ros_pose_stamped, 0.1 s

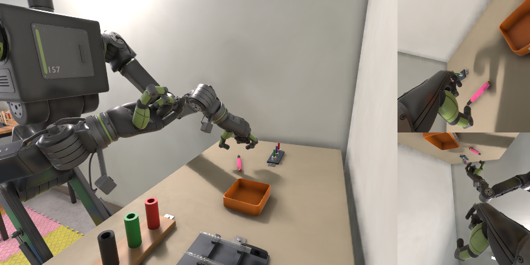R 534 -71 1045, 70 29 66, -3 93 -37, 33, tips 15 14 109, 16 81 110, 6 43 74, -10 40 66, -21 39 60. L 548 247 822, -16 40 -90, -93 -36 1, 33, tips 16 -14 109, 16 -80 110, 6 -44 74, -10 -41 66, -21 -39 60. Base. Camera 786 -435 1087, -47 84 -27, 88 48 -4
right_pose: {position: {x: 0.5345, y: -0.0706, z: 1.0449}, orientation: {x: -0.180, y: 0.371, z: -0.056, w: 0.909}}
right_gripper: {position: 0.0333}
right_thumb: {thumb_x: 0.0152, thumb_y: 0.0137, thumb_z: 0.1093}
right_index: {index_x: 0.0156, index_y: 0.0806, index_z: 0.1103}
right_middle: {middle_x: 0.0061, middle_y: 0.0432, middle_z: 0.0744}
right_ring: {ring_x: -0.0097, ring_y: 0.0398, ring_z: 0.0662}
right_little: {little_x: -0.0213, little_y: 0.0390, little_z: 0.0597}
left_pose: {position: {x: 0.5476, y: 0.2475, z: 0.8220}, orientation: {x: -0.802, y: 0.554, z: 0.185, w: 0.123}}
left_gripper: {position: 0.0334}
left_thumb: {thumb_x: 0.0156, thumb_y: -0.0135, thumb_z: 0.1090}
left_index: {index_x: 0.0156, index_y: -0.0802, index_z: 0.1101}
left_middle: {middle_x: 0.0061, middle_y: -0.0438, middle_z: 0.0744}
left_ring: {ring_x: -0.0099, ring_y: -0.0406, ring_z: 0.0661}
left_little: {little_x: -0.0215, little_y: -0.0390, little_z: 0.0596}
base: {forward: 0.0000, left: 0.0000, turn_left: 0.000}

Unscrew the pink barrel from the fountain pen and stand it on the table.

right_pose: {position: {x: 0.5439, y: -0.0681, z: 1.0357}, orientation: {x: -0.108, y: 0.500, z: -0.042, w: 0.858}}
right_thumb: {thumb_x: 0.0151, thumb_y: 0.0135, thumb_z: 0.1093}
right_index: {index_x: 0.0156, index_y: 0.0808, index_z: 0.1104}
right_middle: {middle_x: 0.0061, middle_y: 0.0433, middle_z: 0.0745}
right_ring: {ring_x: -0.0098, ring_y: 0.0399, ring_z: 0.0662}
right_little: {little_x: -0.0211, little_y: 0.0391, little_z: 0.0597}
left_pose: {position: {x: 0.5477, y: 0.2474, z: 0.8220}, orientation: {x: -0.802, y: 0.554, z: 0.185, w: 0.124}}
left_gripper: {position: 0.0335}
left_thumb: {thumb_x: 0.0157, thumb_y: -0.0133, thumb_z: 0.1090}
left_index: {index_x: 0.0156, index_y: -0.0802, index_z: 0.1100}
left_middle: {middle_x: 0.0061, middle_y: -0.0438, middle_z: 0.0751}
left_ring: {ring_x: -0.0100, ring_y: -0.0409, ring_z: 0.0662}
left_little: {little_x: -0.0211, little_y: -0.0389, little_z: 0.0590}
base: {forward: 0.0000, left: 0.0001, turn_left: 0.000}
